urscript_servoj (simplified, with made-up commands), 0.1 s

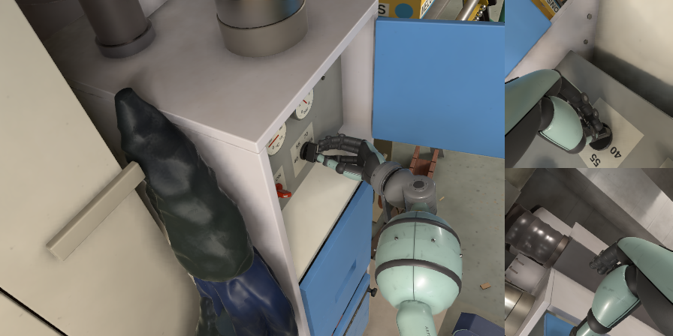R joints 87 51 -17 131 -117 94 -46, 440 -206 1510, 59 80 -7, 80 -60 -7, 96, tips 15 -12 123, 21 106 124, 4 106 125, -13 107 122. L joints 103 49 -96 118 18 -51 -22, 659 153 1270, 95 29 7, -30 90 31, 0, tips 15 -41 123, 25 -48 123, 4 -56 125, -12 -52 122. Torso joints 463. Camera 314 633 1897, 53 -44 -73, -77 -61 -19
right: servoj([1.5172, 0.8912, -0.3007, 2.2900, -2.0370, 1.6394, -0.8064])
right: rq_move(0)
right: set_thumb([0.015, -0.012, 0.123])
right: set_index([0.021, 0.106, 0.124])
right: set_middle([0.004, 0.106, 0.125])
right: set_ring([-0.013, 0.107, 0.122])
left: servoj([1.7933, 0.8589, -1.6674, 2.0634, 0.3103, -0.8835, -0.3895])
left: rq_move(255)
left: set_thumb([0.015, -0.041, 0.123])
left: set_index([0.025, -0.048, 0.123])
left: set_middle([0.004, -0.056, 0.125])
left: set_ring([-0.012, -0.052, 0.122])
set_torso([0.463])

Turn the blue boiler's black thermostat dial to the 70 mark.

right: servoj([1.5179, 0.8880, -0.3055, 2.2883, -2.0411, 1.6391, -0.8066])
left: servoj([1.8657, 0.8391, -1.7352, 2.0414, 0.3925, -0.8960, -0.5476])
left: set_thumb([0.019, -0.068, 0.108])
left: set_index([0.020, -0.037, 0.117])
left: set_middle([0.005, -0.048, 0.121])
left: set_ring([-0.011, -0.048, 0.120])
